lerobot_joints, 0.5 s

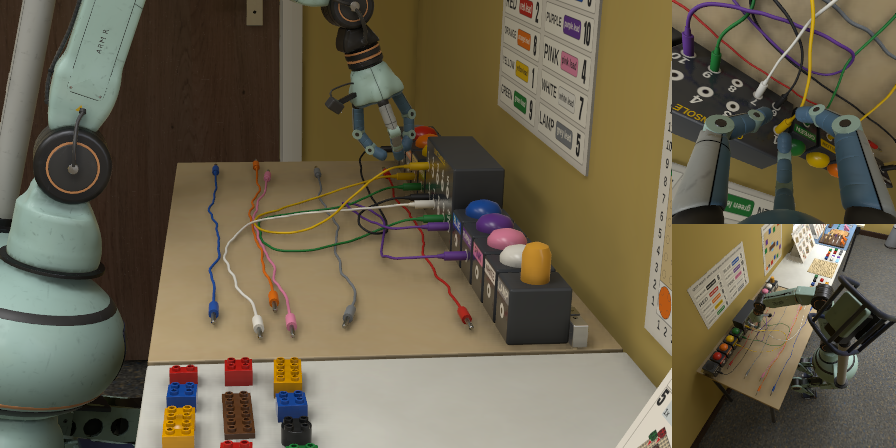R joints 11 -1 105 -1 43 -85, 500 -103 863, 31 -12 -94, 27 96 -3, 31, tips 0 -23 147, 21 12 146, -20 12 147. Torso joints 26. Base. Camera -372 -1710 1292, 41 86 -29, 90 -43 1
{"j1.pos": 11.3, "j2.pos": -1.3, "j3.pos": 104.8, "j4.pos": -1.1, "j5.pos": 43.5, "j6.pos": -84.6, "grip.pos": 22, "thumb_x.pos": 0.0, "thumb_y.pos": -23.5, "thumb_z.pos": 146.6, "index_x.pos": 21.0, "index_y.pos": 11.7, "index_z.pos": 146.4, "middle_x.pos": -19.6, "middle_y.pos": 12.1, "middle_z.pos": 146.7, "t1.pos": 26.4, "forward.pos": 0.0, "left.pos": 0.0, "turn_left.pos": 0.0}

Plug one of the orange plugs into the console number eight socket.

{"j1.pos": 25.4, "j2.pos": -5.6, "j3.pos": 112.5, "j4.pos": 9.2, "j5.pos": 46.6, "j6.pos": -83.0, "grip.pos": 22, "thumb_x.pos": 0.0, "thumb_y.pos": -24.0, "thumb_z.pos": 146.8, "index_x.pos": 20.9, "index_y.pos": 11.8, "index_z.pos": 146.4, "middle_x.pos": -19.5, "middle_y.pos": 12.7, "middle_z.pos": 146.6, "t1.pos": 26.4, "forward.pos": 0.2, "left.pos": 0.0, "turn_left.pos": 0.0}
